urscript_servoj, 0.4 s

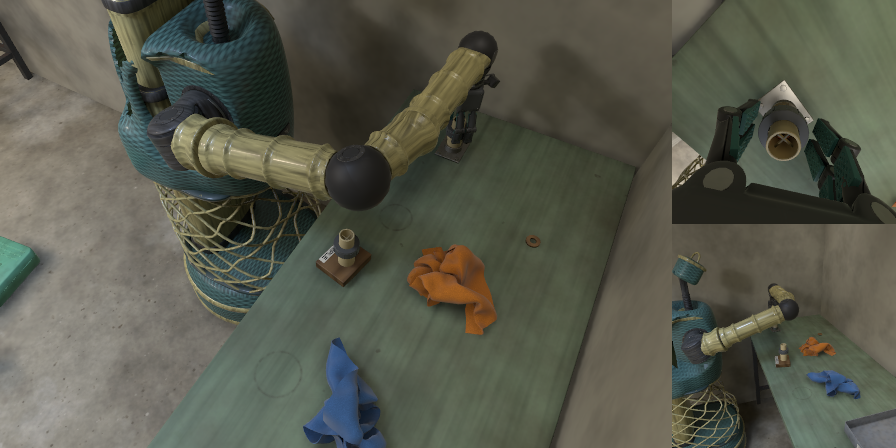R joints 110 10 85 99 109 86 -127, 616 201 81, 0 1 -100, 57 -82 -1, 70. Torso joints 413. Base. Camera 810 -811 1003, -29 51 -81, 88 48 -1
servoj([1.9160, 0.1786, 1.4901, 1.7265, 1.9073, 1.4971, -2.2219])
rq_move(95)
set_torso([0.413])
set_base([0.000, 0.000, 0.0000])

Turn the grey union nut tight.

servoj([1.9159, 0.1772, 1.4916, 1.7254, 1.9082, 1.4985, -2.2279])
rq_move(186)
